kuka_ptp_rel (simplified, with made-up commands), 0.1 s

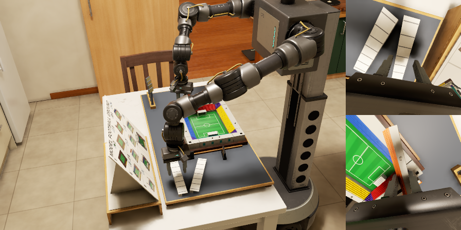R joints 92 4 -121 83 -60 6 -71, 534 -71 130, -1 -1 -100, 88 -48 0, 27. L joints 80 19 -119 32 -63 21 20, 655 372 83, 0 0 -100, 100 0 0, 54. Torso joints 796. Base. Camera 816 1438 1090, -12 -82 -56, -98 19 -6

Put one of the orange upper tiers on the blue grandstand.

R: PTP_REL {A1 -0.13, A2 -4.26, A3 -1.23, A4 -5.11, A5 0.44, A6 2.95, A7 -5.86}
R: GRIP(0.3)
